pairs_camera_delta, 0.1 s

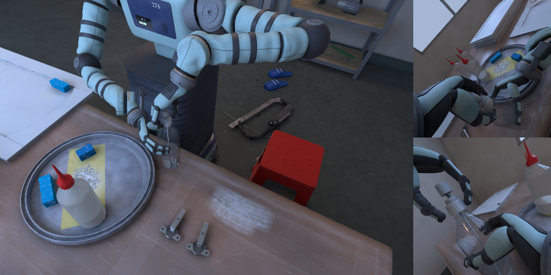R -111 8 723, 95 31 9, -18 75 -64, 56, tips 13 4 105, 18 72 105, 3 74 105. L -110 -50 662, -4 64 77, 73 -51 46, 33, tips 13 -16 104, 20 -62 105, 5 -62 106. Camera 679, 5 -65 -76

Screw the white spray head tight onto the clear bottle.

R: position x=+0 y=+0 z=+0 grip=-15 thumb thumb_x=+1 thumb_y=+21 thumb_z=+0 index index_x=-1 index_y=-16 index_z=-2 middle middle_x=+0 middle_y=-8 middle_z=-1 | L: position x=-2 y=+1 z=-3 rotation rx=+0.8 ry=-15.1 rz=-17.3 grip=-6 thumb thumb_x=+0 thumb_y=-5 thumb_z=+0 index index_x=+0 index_y=+5 index_z=+0 middle middle_x=+0 middle_y=+5 middle_z=+0
